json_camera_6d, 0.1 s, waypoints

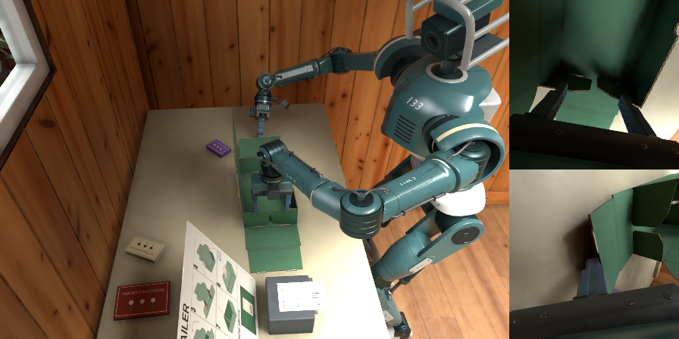R 19 -113 1575, -10 100 -1, 5 -1 -100, 0. L 48 109 1251, 0 72 69, 100 -5 6, 81. Base. Camera 1023, -2 -73 -69
{"right": {"position": [0.019, -0.113, 1.575], "rotation": [0.994, 0.096, 0.050, 0.051, -0.008, -0.999], "gripper": 0.000}, "left": {"position": [0.048, 0.109, 1.251], "rotation": [-0.081, -0.687, 0.722, 0.997, -0.055, 0.060], "gripper": 0.081}, "base": [0.000, 0.000, 0.000]}

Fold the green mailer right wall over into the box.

{"right": {"position": [0.019, -0.113, 1.561], "rotation": [0.994, 0.096, 0.046, 0.049, -0.025, -0.999], "gripper": 0.000}, "left": {"position": [0.049, 0.123, 1.259], "rotation": [-0.086, -0.682, 0.726, 0.996, -0.070, 0.053], "gripper": 0.083}, "base": [0.000, 0.000, -0.001]}
